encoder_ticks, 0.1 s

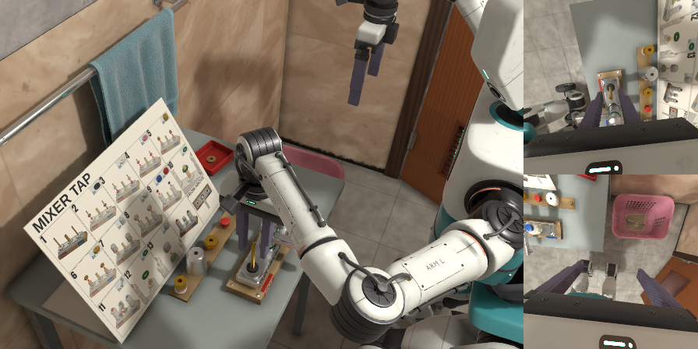R joints 128 25 -91 92 125 -103 71, 389 -86 269, 0 0 -100, 0 -100 0, 128. L joints 109 64 -94 100 100 -101 -51, 444 353 122, 0 0 -100, 100 4 0, 36. Torso joints 197. Camera 167 950 942, 30 -66 -69, -89 -45 4
3499,2333,1017,3095,3472,873,2856,128,3283,2780,980,3186,3188,899,1468,36,197

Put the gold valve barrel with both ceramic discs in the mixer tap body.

3499,2332,1017,3094,3472,873,2856,128,3311,2757,1000,3134,3203,851,1446,36,197
